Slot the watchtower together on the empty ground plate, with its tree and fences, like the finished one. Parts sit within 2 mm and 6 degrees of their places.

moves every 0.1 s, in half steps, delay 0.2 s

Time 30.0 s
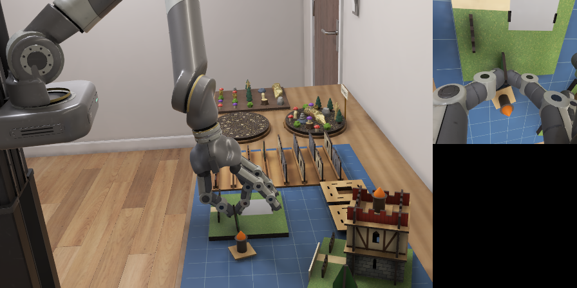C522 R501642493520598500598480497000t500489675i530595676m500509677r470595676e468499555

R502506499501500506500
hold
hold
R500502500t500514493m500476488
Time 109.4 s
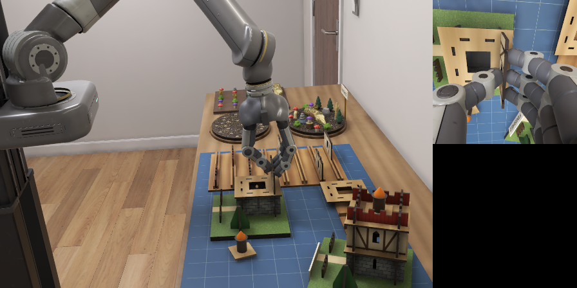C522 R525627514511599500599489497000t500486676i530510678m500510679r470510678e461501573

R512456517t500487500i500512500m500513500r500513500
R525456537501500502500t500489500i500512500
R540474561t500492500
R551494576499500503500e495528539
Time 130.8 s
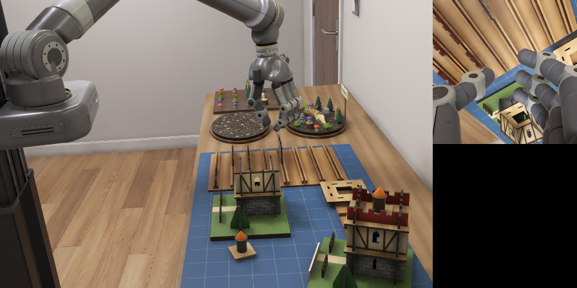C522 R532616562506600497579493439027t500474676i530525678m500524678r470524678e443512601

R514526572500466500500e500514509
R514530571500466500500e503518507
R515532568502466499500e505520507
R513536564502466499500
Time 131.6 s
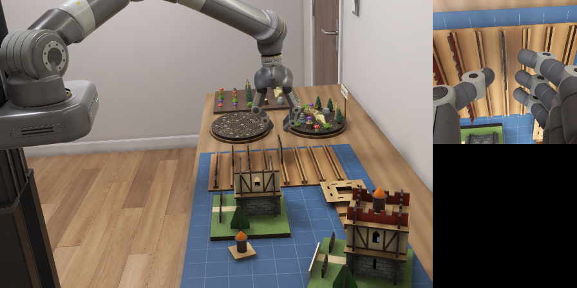C522 R538630594506600499599494490027t500474676i530525678m500524678r470524678e444520605

R500516504502494499500
R499510498
R499504498
hold
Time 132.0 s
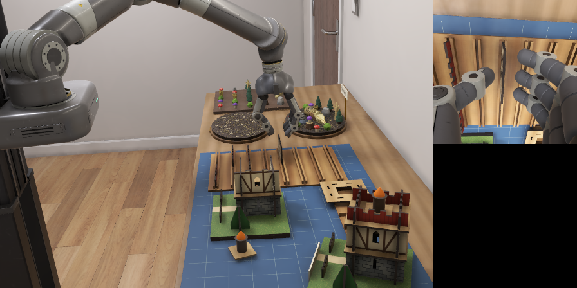C522 R539635597506600500600494497027t500474676i530525678m500524678r470524678e446523605

hold
hold
R502510499t500505500i500495500m500494500r500495500
R502522499
R500528500t500505500i500495500
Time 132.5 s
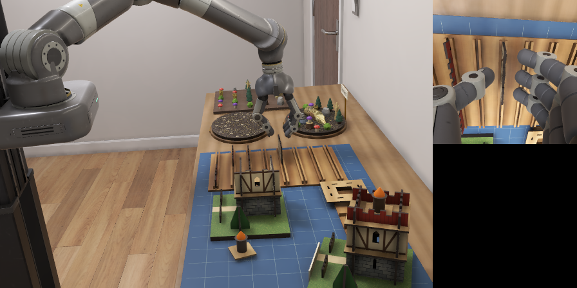C522 R538635597506600500600494497027t500474676i530525678m500524678r470524678e446523605

R500524500t500505500i500495500m500494500r500495500
R498516501t500505500i500495500m500494500r500495500
R500510500t500505500i500495500m500494500r500495500
Rt500505500i500494500m500494500r500495500
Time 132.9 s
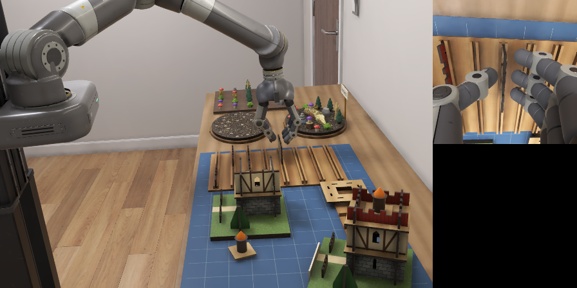C522 R539641597506600500600494497016t500479676i530519678m500518678r470519678e447526605

Rt500505500i500495500m500494500r500495500
Rt500505500i500494500m500494500r500495500
Rt500505500i500494500r500495500
R500500500t500501500i500495500m500499499r500495500
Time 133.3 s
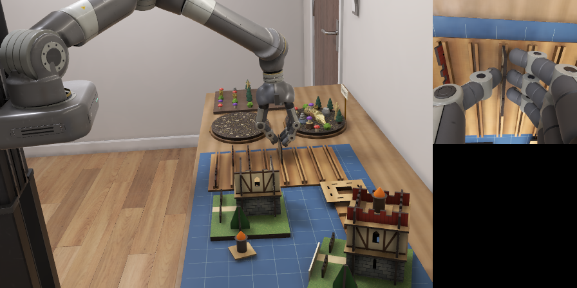C522 R539642597506600500600494497004t500484676i530513678m500511679r470513678e448527605

Rt500505498i500498499m500496498r500498499
Rt500513494i500495497m500492496r500495497
R500498500t500521489i500491495m500488495r500492495
R500484500500498500500t500522489i500490495m500487495r500490496e493496503
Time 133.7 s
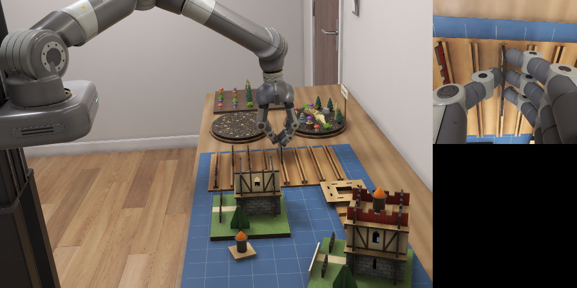C522 R539642597506600500600494497001t500485677i530509679m500510679r470510678e447527605

R498466496499494498500i500489495r500490496
R492456486500484500500m500487495
R488450473500474500500
R485450456500468500500
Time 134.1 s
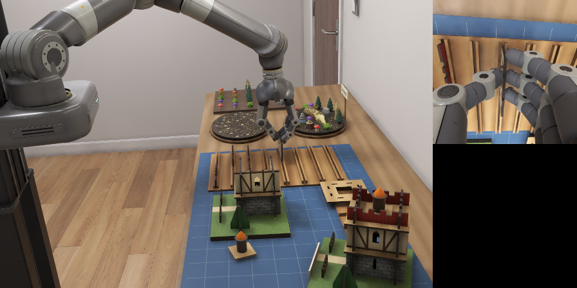C522 R539638596507600500600493499000t500487676i530509678m500509678r470509677e446525606

R480454450500464500500
R478458444501464502500
R479460442501464502500e496444462
R478462440500466500500e496448462
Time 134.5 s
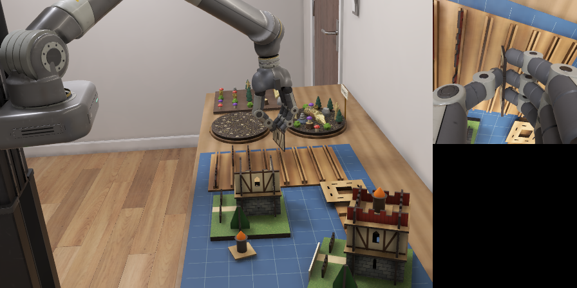C522 R535628588507600502597493523000t500487676i530509678m500509678r470509677e445511600

R476466441500466500500e495448459
R475468439501464502500e498450455
R476468436501464502500
R476470436500464500500
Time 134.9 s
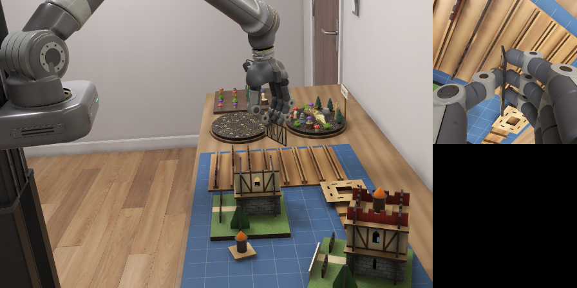C522 R530619575507600505587492548000t500487676i530509678m500509678r470509677e444499591

R474472437500464500500
R474474437501466502500
R476476436501466502500
R475478434500464500500e495470454
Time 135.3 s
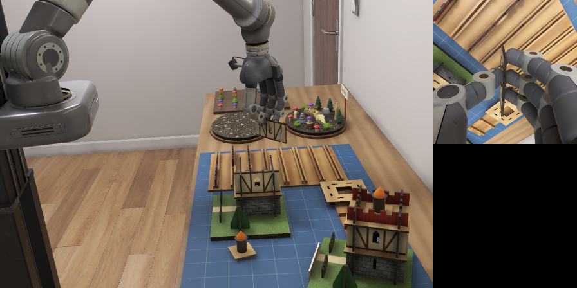C522 R525613561505600507570491571000t500487676i530509678m500509678r470509677e443488579

R475478432498464501500
R473480433499466503500
R475484434501466502500
R473490433501464502500
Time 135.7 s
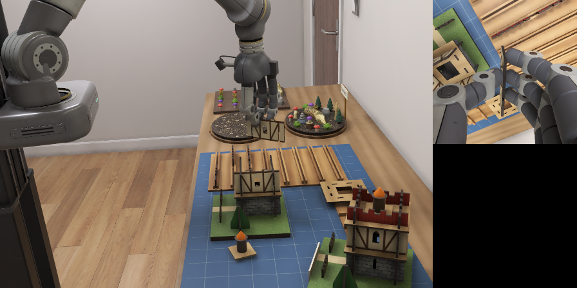C522 R519608546503600508548491587000t500487676i530509678m500509678r470509677e442480568

R474494435500466500500
R478504444500470500500
R482512455501474502500e513502479
R491518474501482502500
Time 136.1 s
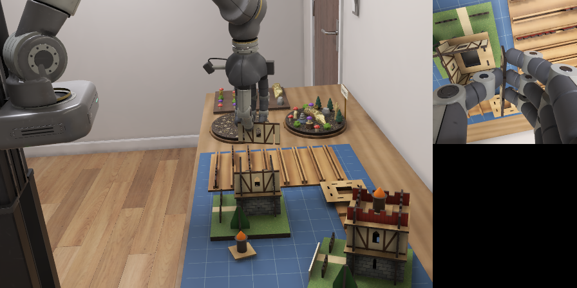C522 R513605532500600509523491597000t500487676i530509678m500509678r470509677e442475556

R497520488498488501500
R498514495
R499508498
R500504500500500500500
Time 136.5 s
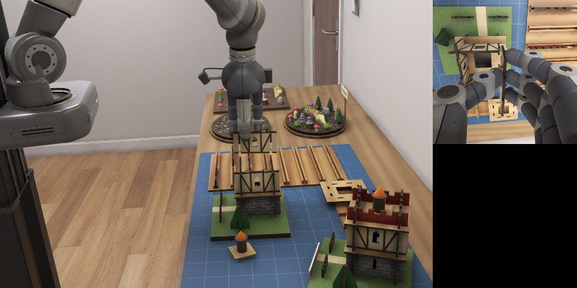C522 R511608525498600510509491599000t500487676i530509678m500509678r470509677e445476553

hold
hold
R498504501500496496500
R497508499499494494500
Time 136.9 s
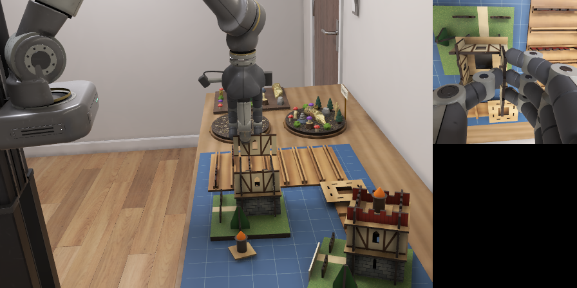C522 R511610525498600509508491599000t500487676i530509678m500509678r470509677e445477553

R497512499
R500516500
R500520500
R499522498501500502500
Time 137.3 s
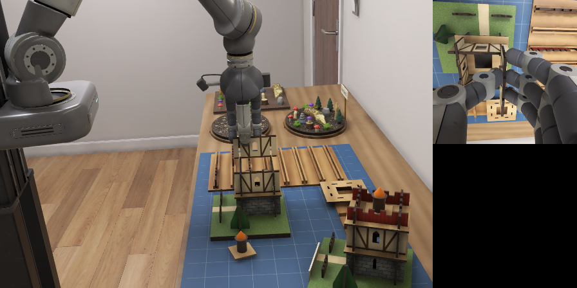C522 R510611525500600509505491600000t500487676i530509678m500509678r470509677e445476552

R500522500
R500522500
R500522500
R500522500
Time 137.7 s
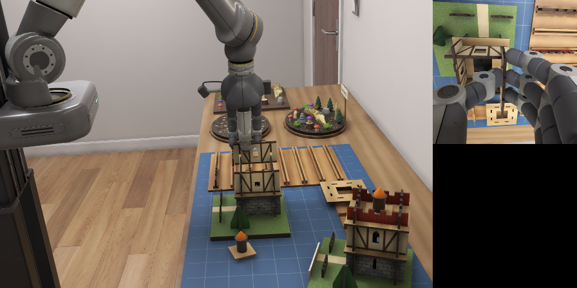C522 R510615524500600509505491599000t500487675i530509678m500509678r470509677e448478552

R500522500
R500524500
R500526500
R502524499e516514506
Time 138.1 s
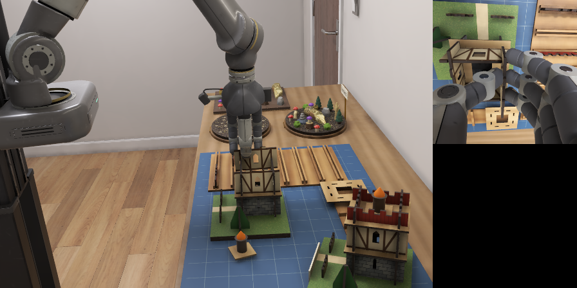C522 R510620525500600509505491599000t500488675i530509678m500509678r470509677e450480552

R502520499
R500518500
R500514500
R502510499
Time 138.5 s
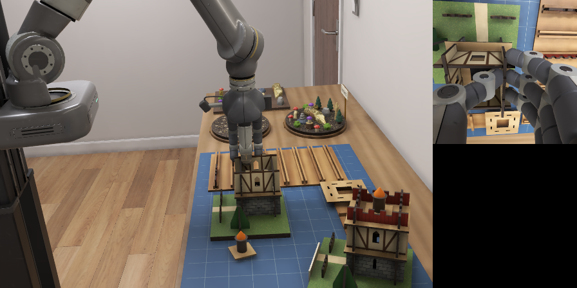C522 R510624525500600509505491599000t500488675i530509678m500509678r470509678e453483553

hold
R500506500
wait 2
R500504500t500510496i500495498m500493498r500495498
R502500499t500501500i500499500m500499500r500499500
Rt500498500i500501500m500501500r500501500
R500498500t500497500i500502500m500503500r500503500
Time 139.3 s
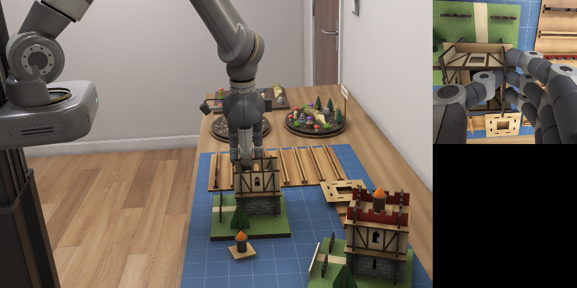C522 R510626525499600509505491599000t500488675i530509678m500509679r470510678e454484553

R500488500t500496499i500504499m500504499r500504499
R502474499500502500500t500492500i500509500m500509499r500508500
R506466499500510500500t500484500i500517500m500515499r500516500
R515466500500518500500t500477500i500517500m500516499r500517500
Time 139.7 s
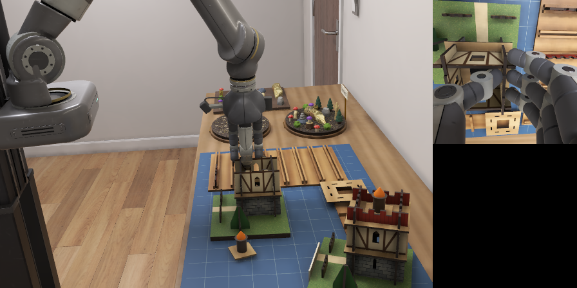C522 R511624524500600509505491599005t500484675i530512678m500513679r470513678e453483553

R529472501498524501500t500473500i500524500m500520500r500524500
R538480503498526501500t500471500i500522501m500524501r500528500
R542488501498528501500t500470500i500527501m500531501r500530500e515520524
R544494500498528501500t500469500i500531500m500534500r500531500e519524524
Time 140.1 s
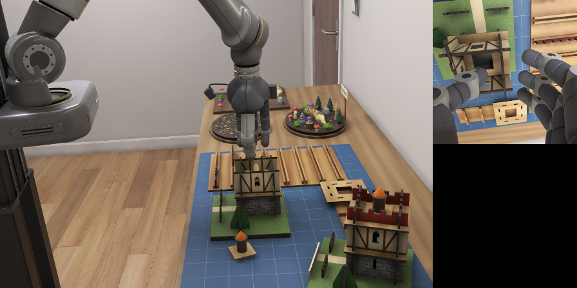C522 R515617524501600508520492598048t500461676i530534678m500532678r470534678e451481554

R546498501500526500500t500478500i500527499m500528499r500524500e521526519
R546500501499526498500t500486500i500519499m500518499r500516500
R546502501497526499500t500492499
R546504501498526501500
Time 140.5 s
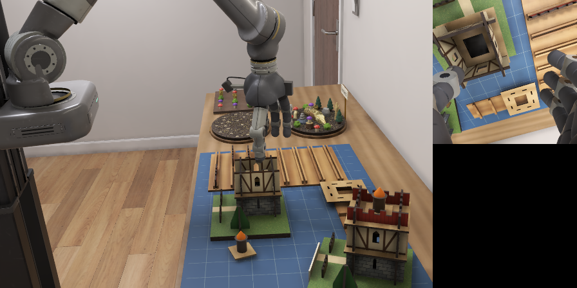C522 R525616525502600507540492591115t500430676i530567679m500568679r470569679e455486559

R544506500500526500500
R544508500500526500500t500498500
R544510500497528499500
R545512502497528499500
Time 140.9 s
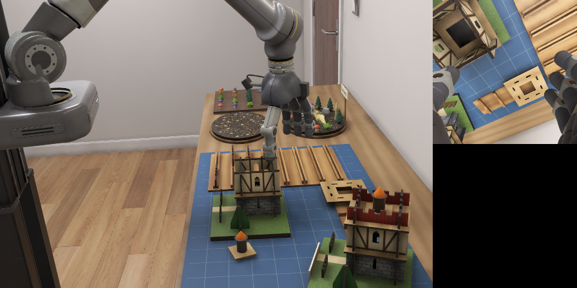C522 R535617525503600506558494581125t500425676i530573678m500573678r470573679e460493562

R545512502500526500500e525542513
R544512500500526500500
R544516500500526500500
R542518501500526500500
